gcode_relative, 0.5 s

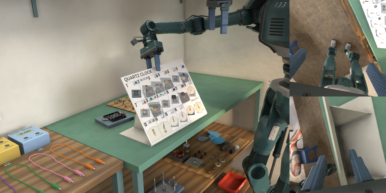R 585 -134 254, -2 54 -84, 58 -68 -45, 41. L 392 140 452, 0 0 -100, 0 -100 0, 110. Base. Camera 756 1162 571, -9 -94 -32, -99 11 -5

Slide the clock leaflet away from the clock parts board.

T1 G91 G1 X0.0 Y0.0 Z0.0 A0.0 B0.0 C0.0 S29.4
